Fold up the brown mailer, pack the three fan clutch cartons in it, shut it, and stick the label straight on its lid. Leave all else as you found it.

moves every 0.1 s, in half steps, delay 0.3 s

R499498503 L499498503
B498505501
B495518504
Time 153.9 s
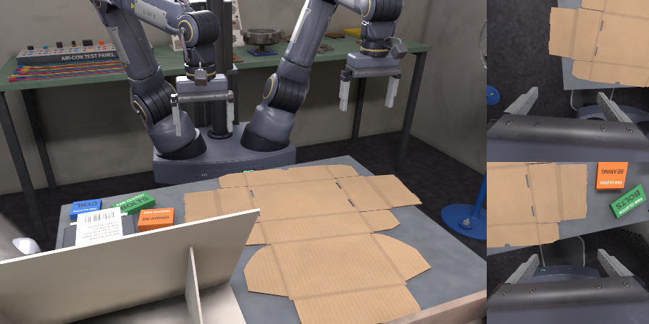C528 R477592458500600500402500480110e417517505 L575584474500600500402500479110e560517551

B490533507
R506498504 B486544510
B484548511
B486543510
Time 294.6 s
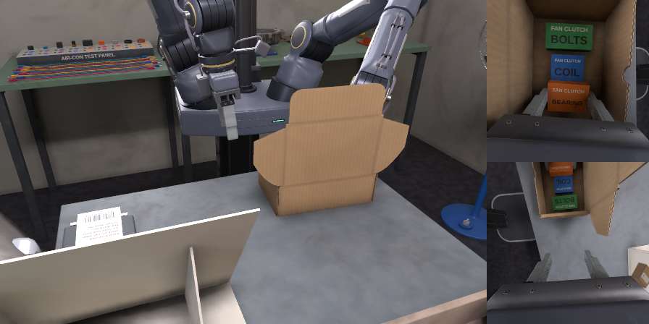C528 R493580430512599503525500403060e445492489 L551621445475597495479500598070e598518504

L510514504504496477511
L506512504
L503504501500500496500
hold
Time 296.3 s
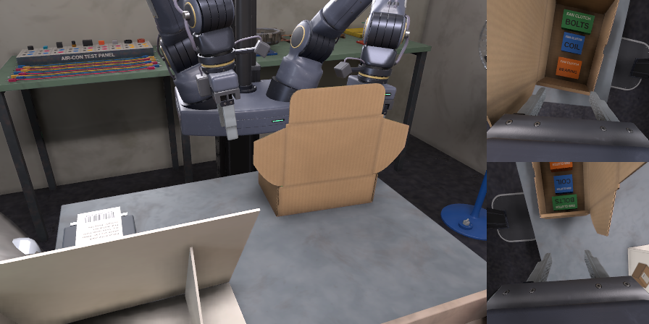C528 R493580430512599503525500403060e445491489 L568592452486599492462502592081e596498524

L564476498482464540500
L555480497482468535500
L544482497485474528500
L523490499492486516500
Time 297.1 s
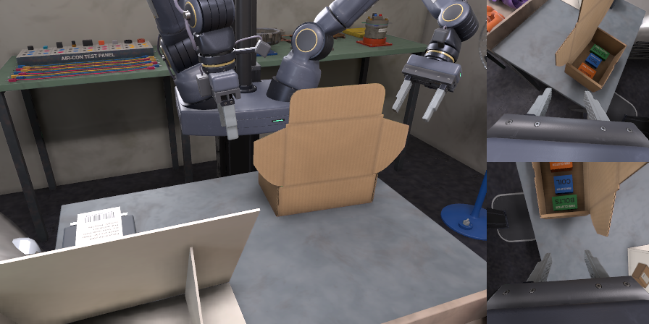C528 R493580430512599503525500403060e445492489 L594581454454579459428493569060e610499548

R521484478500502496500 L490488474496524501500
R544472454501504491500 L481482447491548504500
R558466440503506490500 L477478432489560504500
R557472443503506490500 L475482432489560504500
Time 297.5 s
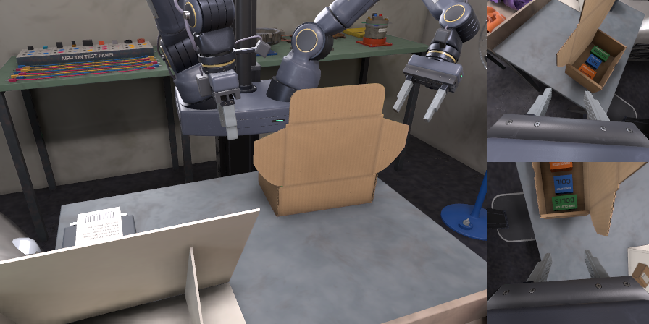C528 R493579430512599503525500403060e445492489 L594581454453578459428493569060e610499548

R548504459501504493500 L463496440489552504500
R538538476502504495500 L451518449491542506500
R525550492 L450532468494524502500
R511542500499500498460 L457534485498508501460
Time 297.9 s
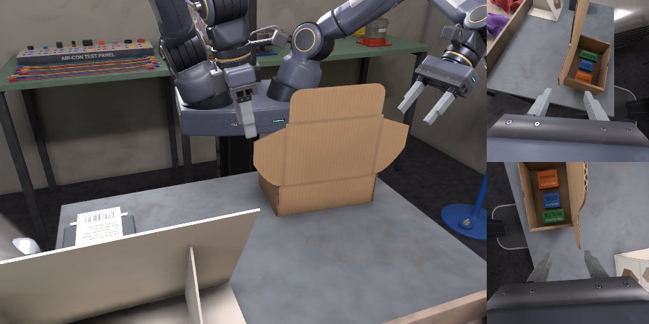C528 R504574419518598504521500402060e451497481 L590577442438574474458497591060e616512532

R501524504497500499460 L473522498500500500460
R499508503497500499460 L489508500500498500460
R498498501500500500460 L499500503499500498460
R499498503500500500460 L501498502500500500460
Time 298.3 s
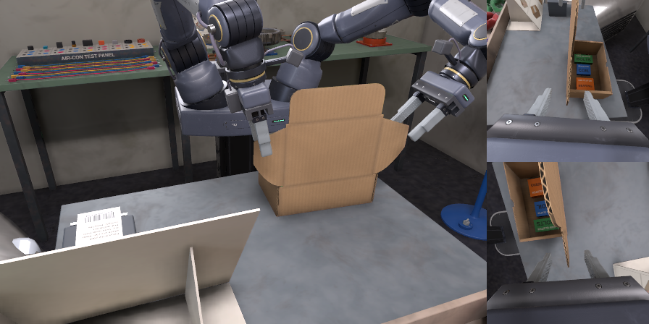C528 R510582416520598505520501402060e455502476 L581582434432572485478499597060e615521519

R499498503500500500473 L501498502500500500472
L498498501
hold
hold
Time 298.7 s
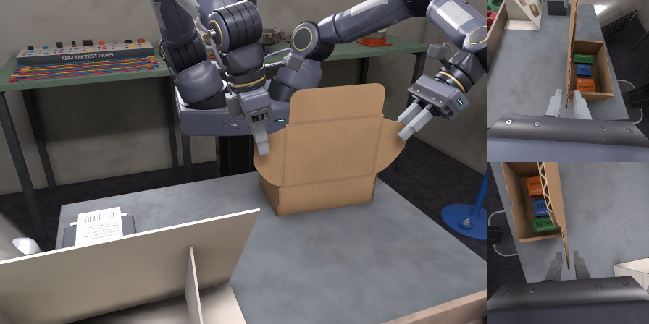C528 R510583416520598504520500402021e455502476 L580584434433572485478500597021e615522519

R498500501
hold
hold
hold
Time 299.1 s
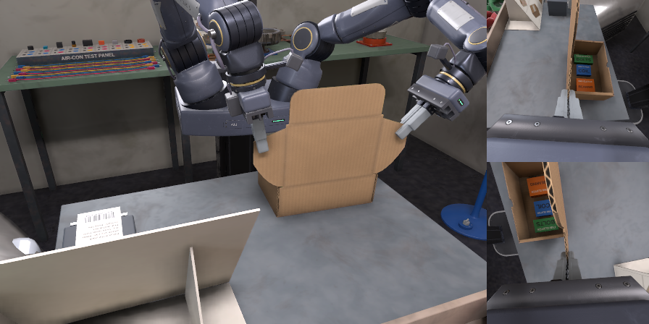C528 R510583416520598504520500402002e455502476 L580584434432572485477499597002e615522519

R497500508497516499500 L497498508497484499500
R497500514497530499500 L494498513497470499500
R497500520497536499500 L492498518497462499500
R499500518499536498500e506476526 L493498516498462501500
R499500518499536498500 L491500515498462501500
R501500519497538499500 L491500515498460501500
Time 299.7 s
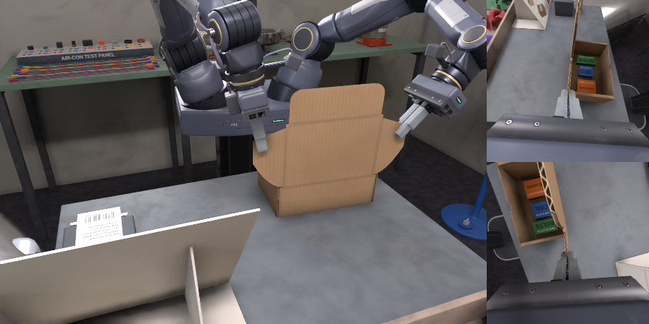C528 R509583417521598502513499401002e455500478 L580584434434572479470500595002e616518524

R501500519497538499500 L489500515498460501500
R503500518499536498500 L488500513498462501500
R503500518499538498500 L488500513498462501500
R504500516499536498500 L487500512498464501500
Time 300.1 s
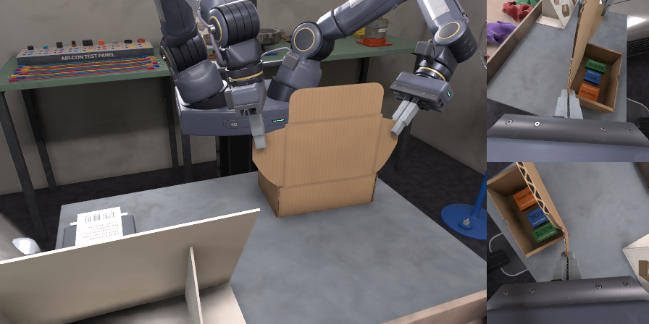C528 R509583420521598495488498401002e456495483 L578584437442572461446502584002e615509534

R505500517499536498500 L486500512498462501500
R505500517499536498500 L486500512498462501500
R507500517499536498500 L485500510498462501500
R509500516499538496500 L486500508498462501500
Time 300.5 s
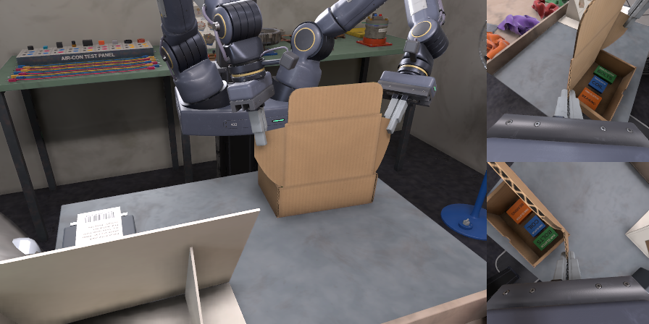C528 R510583424520597487459497409002e457491488 L576584440457570443423503563002e610502540

R508502514499536496500 L486500508498464501500
R508502514499536496500 L483500507498464501500
R510500513499536496500 L483500507499464503500
R510502513499536496500 L483500505497462503500
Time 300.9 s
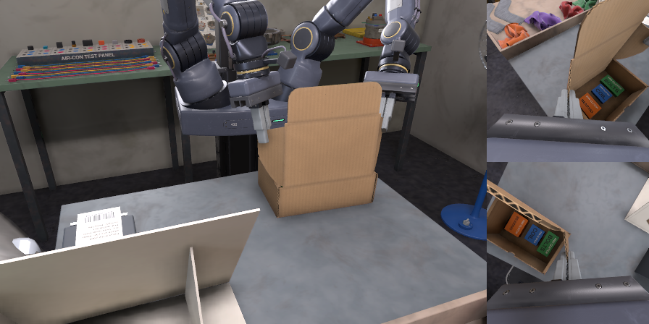C528 R511584427518597481437497423002e460488493 L574584442474569432408504539002e602494541

R512502513499536496500 L484500504497462503500
R511502511499536496500 L484500502497462503500
R511500511499536496500 L484500502497464503500
R512500508499536496500 L484500502497464503500
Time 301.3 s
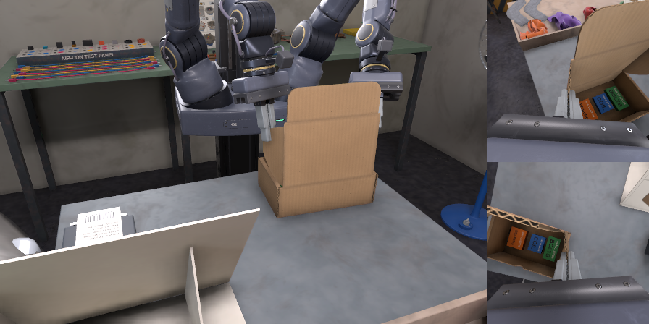C528 R514584429514596476419497441002e465486497 L571584443492567426401503513002e589487538

R512500508499536496500 L486500502497464503500
R512502508496534495500 L486502502494466502500
R503508514487520494500 L491508510486478497500
R496516521474506493500 L494514522474494493500
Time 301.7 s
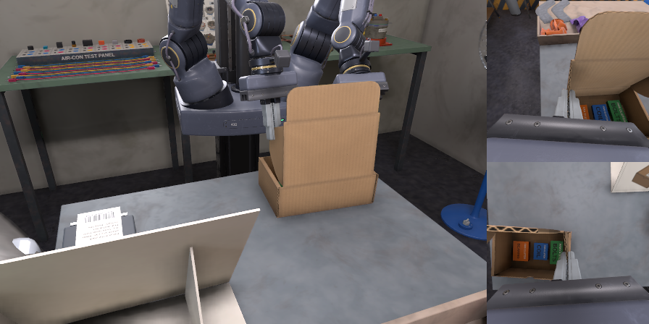C528 R516584431510595471406499465002e471485501 L568585443512565425401501485002e576484533

R492520527467498492500 L495518526468502489500
R492524527467498492500 L495520524468502489500
R492526523467498494500 L496520521468502489500
R492528523467498494500 L495522519468502489500
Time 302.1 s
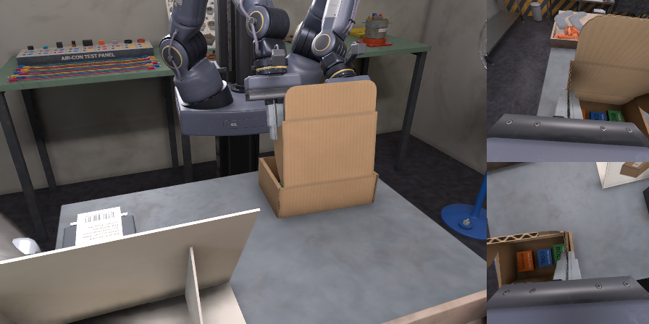C528 R517586433509592461402501479002e477484507 L566586445524557421405499470002e572485526

R492530523467498494500 L495522519468502489500
R493526520469498493500 L494522517470502490500
R494518513481500497500 L496514510480502493500
R496508506493500499500
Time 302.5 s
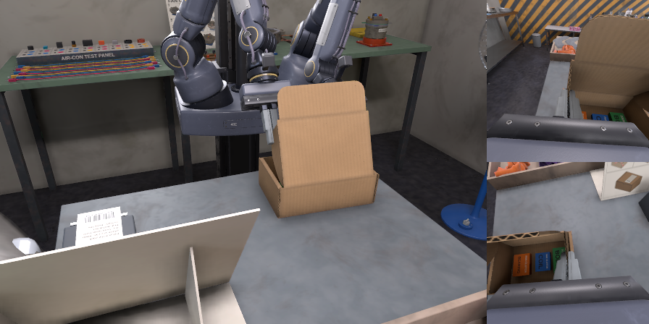C528 R516590438515578440403501477002e491485522 L565590450526534410404499472002e572495510

L498498501
hold
hold
hold
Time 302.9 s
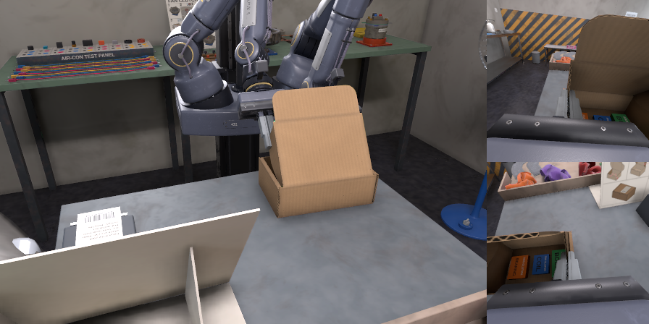C528 R515594440518568429403501477002e509495533 L565594452526519405404499474002e569507497

hold
L498496501
hold
hold
hold
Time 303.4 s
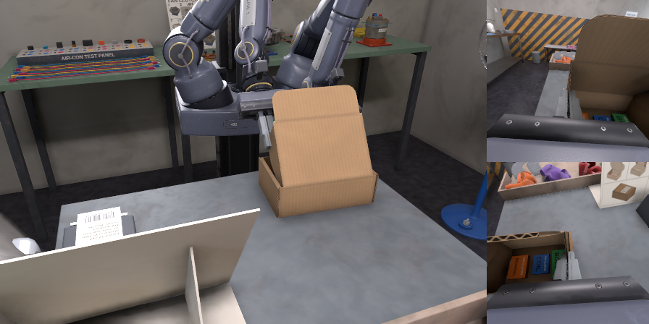C528 R515594440518568429403501476002e508494533 L565594452526519405404499474002e569507497

R499502503500500500521
hold
hold
hold
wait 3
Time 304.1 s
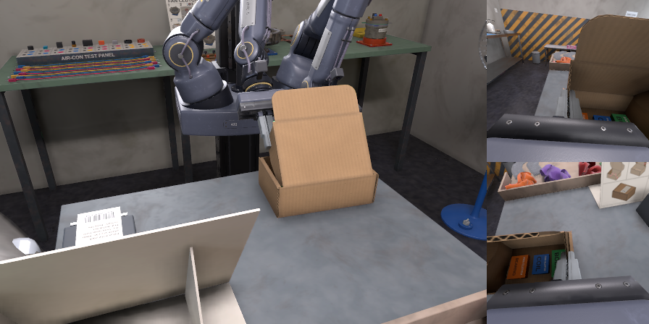C528 R515594440518568429403501477002e508494533 L564593452526519405404499474002e569507497

hold
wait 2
R484470524501494504508
R465444542506484509500
R451442535510472513500
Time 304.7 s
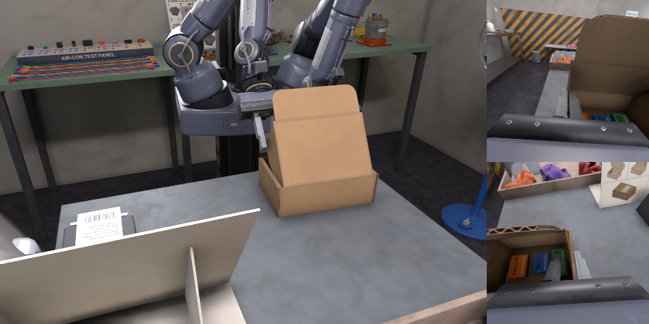C528 R515594440518568429403501476023e508494533 L565593452526520405404499473002e569506498

R444460510512462519500
R449470492513460523540
R471468486513462521500
R489464483509466518500
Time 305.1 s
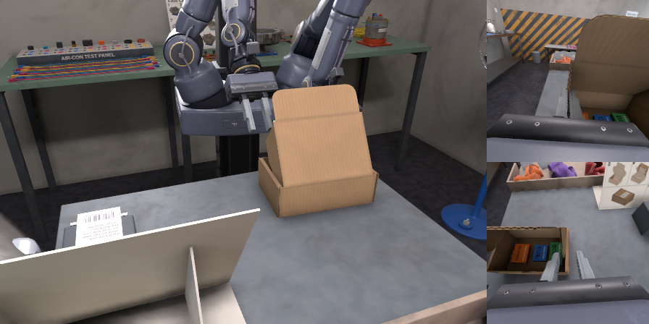C528 R510586446522572434406497466031e491483534 L565593452526519405404500473002e569507498

R499464481509468518500e396510456
R509458479511460522500e432514461
R521452477515450526500
R526446472518444527500
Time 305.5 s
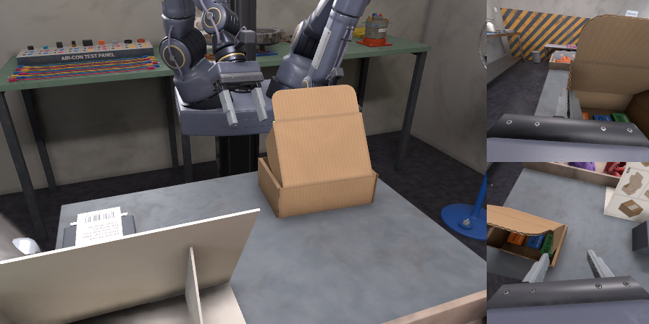C528 R503579443527581448421487440071e455477520 L564593452526520405404499474002e569507498

R528444469518442529500
R531446470518440529500
R535450475519440531500
R554464489516444530500
